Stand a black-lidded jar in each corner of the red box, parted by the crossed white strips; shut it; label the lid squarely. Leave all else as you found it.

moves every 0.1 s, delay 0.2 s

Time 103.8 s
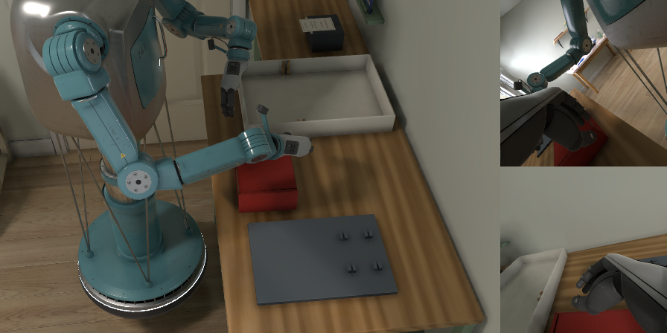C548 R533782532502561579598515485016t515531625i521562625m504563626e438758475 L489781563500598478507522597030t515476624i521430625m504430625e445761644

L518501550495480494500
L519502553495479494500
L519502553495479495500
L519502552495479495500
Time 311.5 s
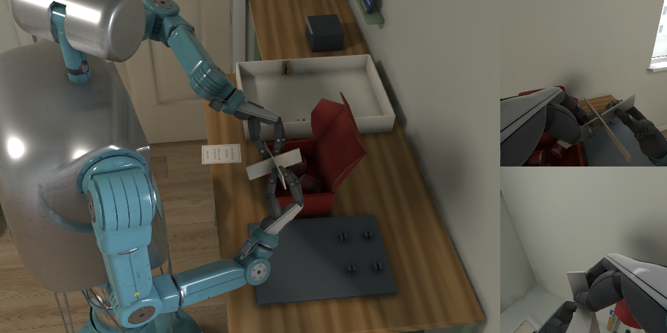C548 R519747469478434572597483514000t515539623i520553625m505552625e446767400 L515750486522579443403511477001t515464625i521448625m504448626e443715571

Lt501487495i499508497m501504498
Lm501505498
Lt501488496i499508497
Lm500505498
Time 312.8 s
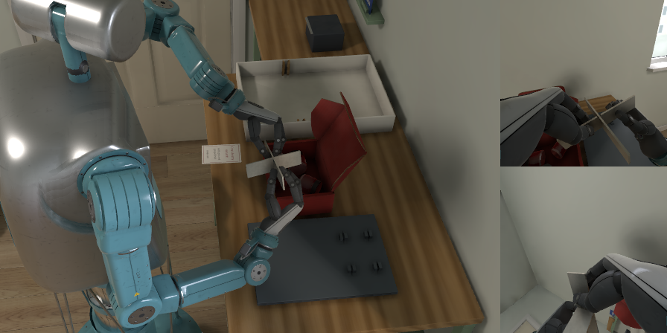C548 R519747469478434572597483514003t515537624i520555626m504554625e446767400 L515750486522579443403511477000t515462624i520449625m504449625e443715570

Rt500485501i500515500m500513500
R500502499t500484501i500516500m500517500
R501504496t500490500
R503510491i501505500
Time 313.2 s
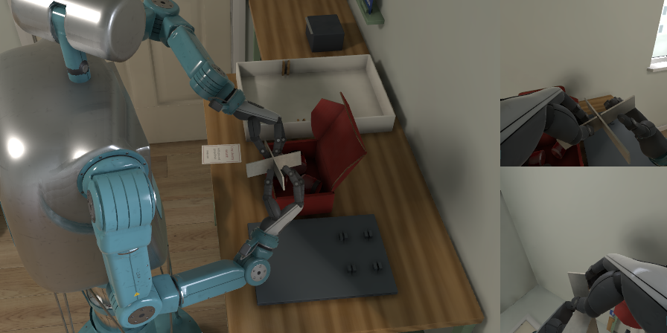C548 R519748469478434572597483514030t515524625i520569626m504568625e446767400 L515750486522579443403511477000t515462624i520448625m504449625e443715571

R506515485499500499500
R509518480497500497500
R511517477493500493500
R512513475488500488500
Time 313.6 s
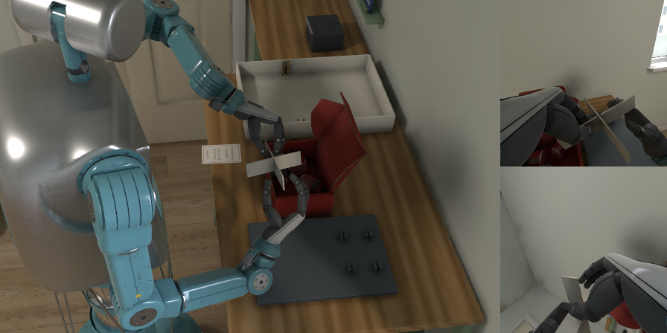C548 R522754462476437574597480515040t515519624i521574626m504574625e449767398 L515750486522579443403511477000t515462624i520448625m504449625e443715571

R513508475484499484500e527496470
R515504476481500481500e527494472
R514503477479500479500e524493476
R513501479479500478500
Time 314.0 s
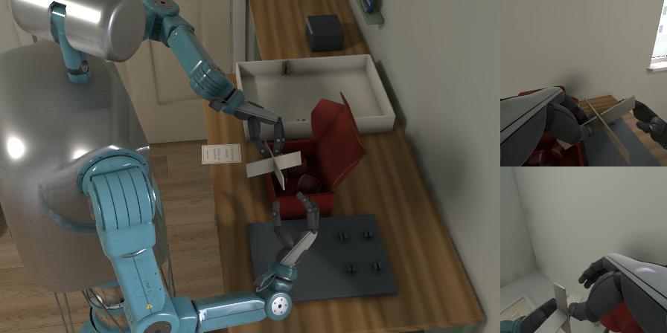C548 R526758454465459584591465521040t515519624i521574626m504574625e459766387 L515750486522579443403511477000t515462624i520448625m504449625e443715571

R511501481479500478500 L500501500
R511500482479500478500 L501504499
R510500483479500479500 L501508497501501501500
R509500484479500479500 L502516494503502502500t500487496i500508497
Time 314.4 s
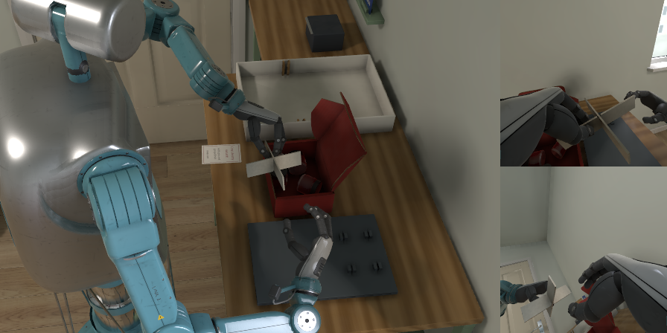C548 R531760446458498591577446534040t515519624i521574626m504574625e467762378 L515750486522579443403511477000t515462624i520448625m504449625e443716570

R508500484478500479500 L504524491504502503500
R508500484478500478500 L505531488504502504500
R508501485479500478500 L506535486505502504500e514511483
R508501487479500479500 L506538486505502505500e515511481
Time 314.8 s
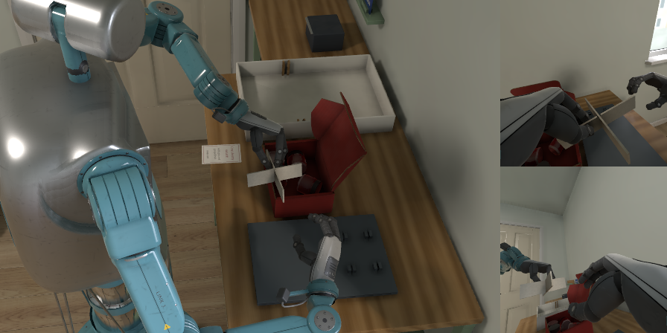C548 R535762439463538585558438553040t515519624i521574626m504574625e473756367 L517760482517583446402508480000t515461624i521448626m504448626e446719566

R507501488479500479500e506482476 L506538486505502505500e514511480
R506500490479500478500 L506538486505502504500e513512479
R505500491479500478500 L506537486506503504500
R505501492479500479500 L506537486506503504500
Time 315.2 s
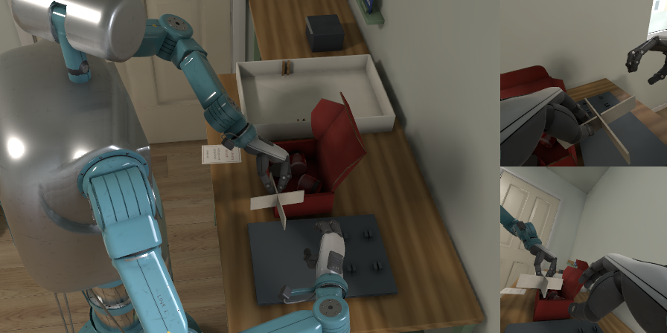C548 R539763433481570569539441571040t515519624i521574626m504574625e476749358 L519776477510587452401502484000t515461624i521448626m504448626e453724558

R505502492479500479500 L506536486505502504500
R504502493479500479500 L505534487505502504500
R504502493479500479500 L505529489504502504500
R504502494481500480500 L503521492503501503500
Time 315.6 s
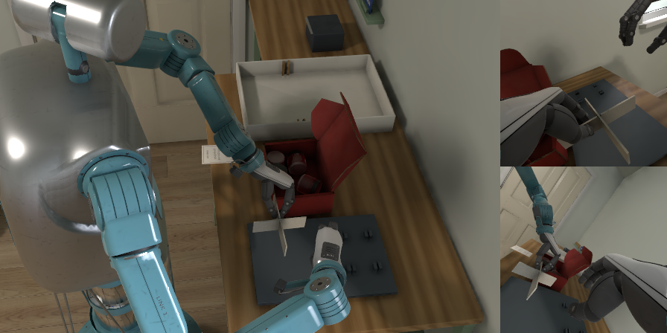C548 R542765429506590544522456587040t515519624i521574626m504574625e476742350 L521791471503591459401497487000t515461624i521448626m504448626e457729548

R503502495484500483500 L502513495e505502490
R502502496489500488500 L501505498501500500500
R501501498493500493500
R501501499496500496500 L500500500
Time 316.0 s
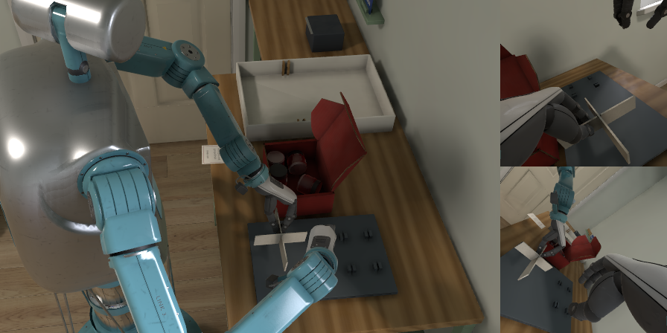C548 R544766426528593523513472595040t515519624i521574626m504574625e476737346 L522797469500592461401495488000t515461624i521448626m504448626e459730543

hold
R500500500500500500500
hold
hold
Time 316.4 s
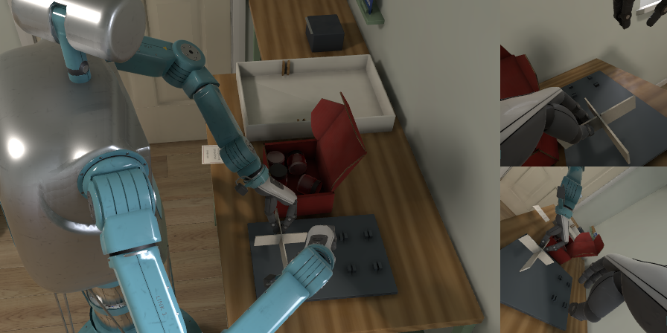C548 R544766426531593520512475596040t515519624i521574626m504574625e477737346 L522797469500592462401495488000t515461624i521448626m504448626e459730543

L500503500500500498500
L499508500500500496500
L499514501501500494500
L499518501501500493500
L499517500500500494500
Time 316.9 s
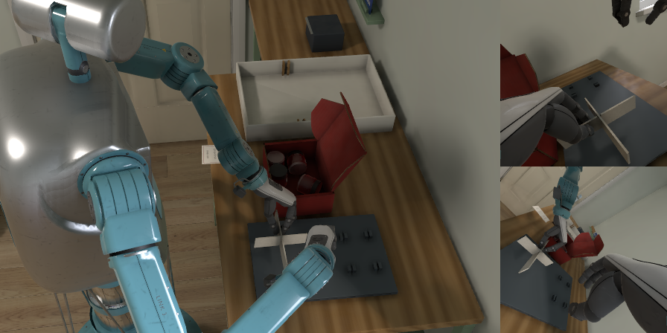C548 R544766426531593520512475596040t515519624i521574626m504574625e477737346 L522800469504592462401500489000t515461624i521448626m504448626e457733543

L500515500500500496500
L500510500
L500506500
hold
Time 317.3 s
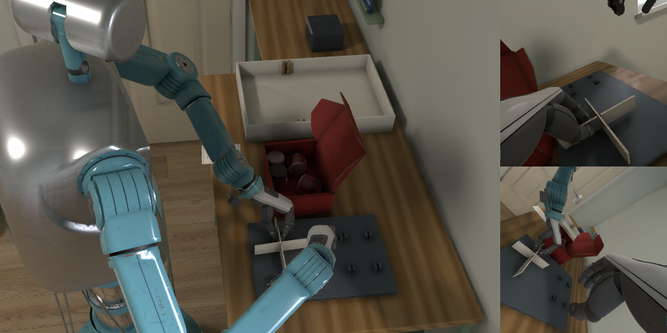C548 R544766426531593520512475596040t515519624i521574626m504574625e477737346 L522807469510592463401506489000t515461624i521448626m504448626e454739541

L500501500
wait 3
Lt500494498i500504499m500502499
L500499500t500501500i500501500m500501500
Li500499500m500499500
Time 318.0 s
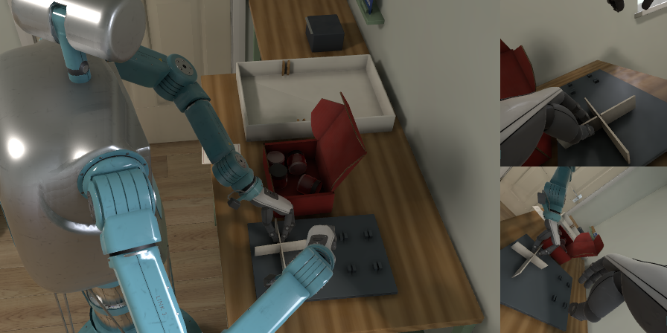C548 R544766426531593520512475596040t515519624i521574626m504574625e477737346 L522807469510592463401506489000t515462624i521448626m504448626e454739541

Lt500501500i500498500m500498500
Lt500501500i500497500m500497500
Lt500502500i500497500m500497500
Lt500508500i500490500m500490500
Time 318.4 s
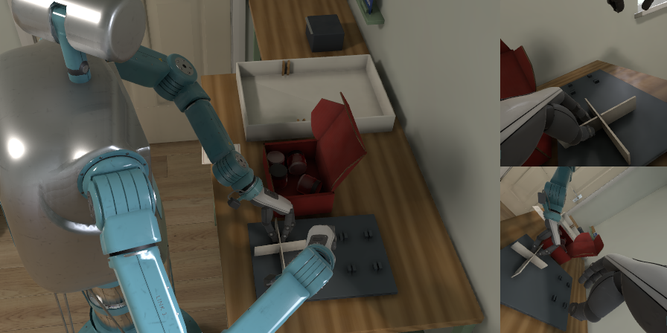C548 R544766426531593520512475596040t515519624i521574626m504574625e477737346 L522807469510592463401506489003t515464625i521445626m504446626e454739541

Lt500513500i500486500m500488499
L500498500t500517500i500484500m500483500
L500494500t500518500i500483500m500483500
L500486500500499500500t500518500i500482500m500481500
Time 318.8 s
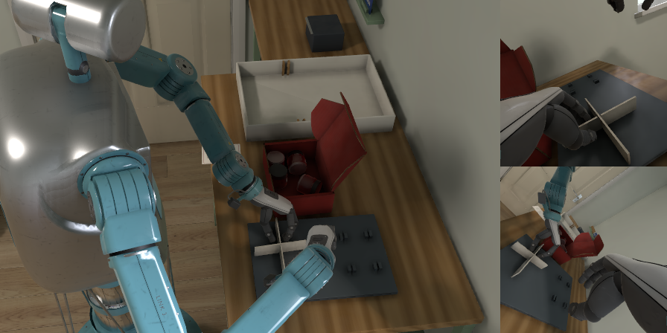C548 R544766426531593520512475596040t515519624i521574626m504574625e477737346 L522806469510592463401506489029t515476625i521432626m504433625e454739541

L501479502500497500500t500513500i500486500m500486500e504490507
L504474506500492500500t500506500e505489507
L506473510501487500500
L509475514501480500500
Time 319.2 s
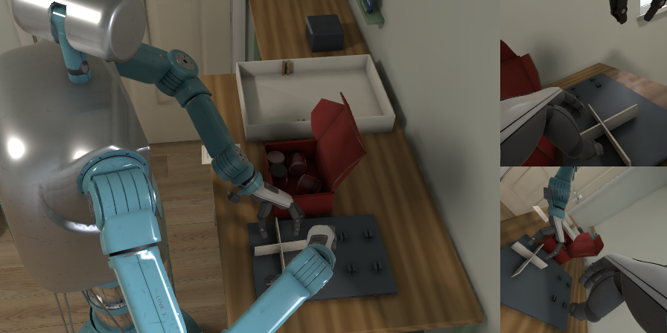C548 R544766426531593520512475596040t515519624i521574626m504574625e476737346 L523799470512592463402506483065t515493625i521414626m504414626e455736544

L512480518501475500500
L513485520501472501500e504502488
L514487522501471501500e507501485
L514489523502470500500e508501483
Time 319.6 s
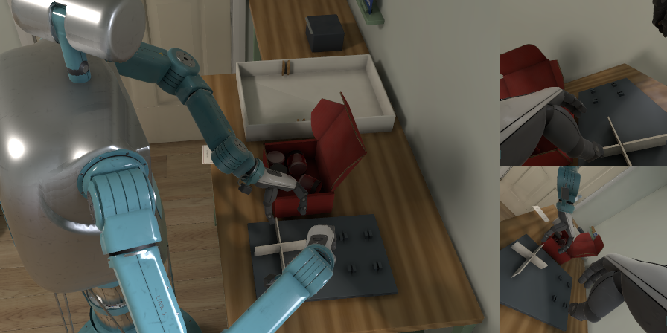C548 R544766426531593520512475596040t515519624i521574626m504574625e476737346 L528790478522593470412506452065t515493625i521413626m504413626e456736542

L514491524502470500500
L514492525502470500500
L513494525502471500500
L511495523502473500500
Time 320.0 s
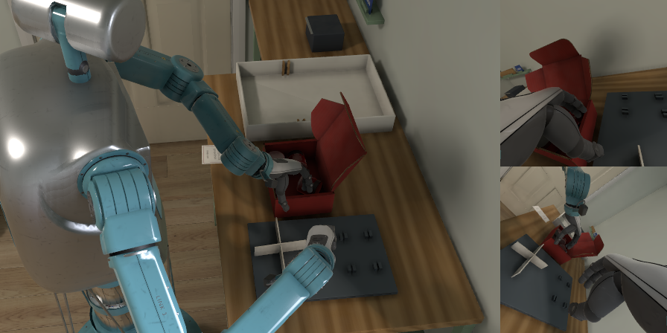C548 R544766426531593520512475596040t515519624i521574626m504574625e476737346 L534786488532593483440507420065t515493625i521413626m504413626e459736534

L510496519501477500500e509495482
L507498514501484500500e509493487
L505498509501490500500e507493493
Le504496496
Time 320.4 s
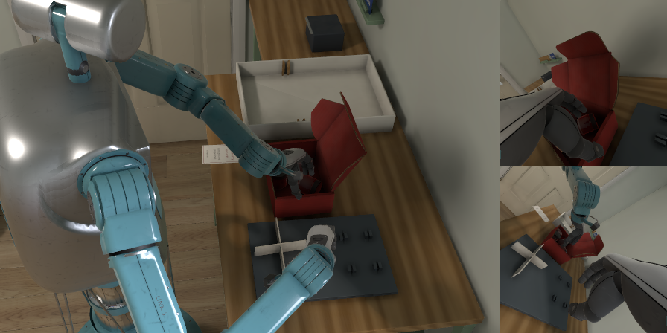C548 R544766426531593520512475596040t515519624i521574626m504574625e476737346 L538784497535593496469508405065t515493625i521413626m504413626e463735527

L501500501500498500500
hold
hold
B500501499
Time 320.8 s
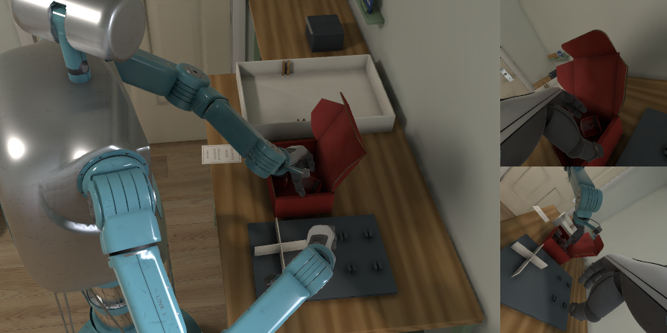C548 R544766426531593520512475596040t515519624i521574626m504574625e476737346 L538784498535594498473508404065t515493625i521413626m504413626e464734526

B502507494
B505520485
B508534475
B511546466
B513554460
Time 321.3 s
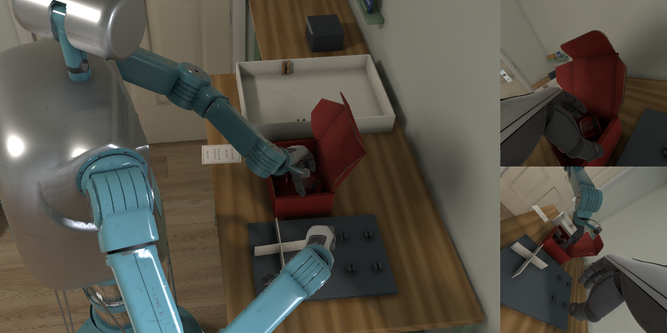C548 R542766428532593519516475595040t515519624i521574626m504574625e471737351 L539784500535594497469508405065t515493625i521413626m504413626e465734532

L500500501 B514558456
B514558456
B514554459
B512547464
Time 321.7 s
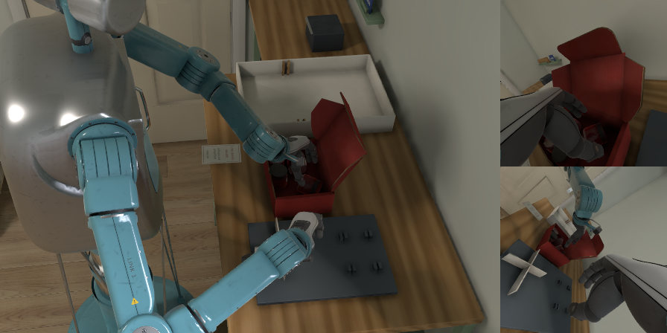C548 R535766436534593515527475593040t515519624i521574626m504574625e454737370 L540784508535594493459508409065t515493625i521413626m504413626e471734550

B509537472
B506524481
B503510492
hold
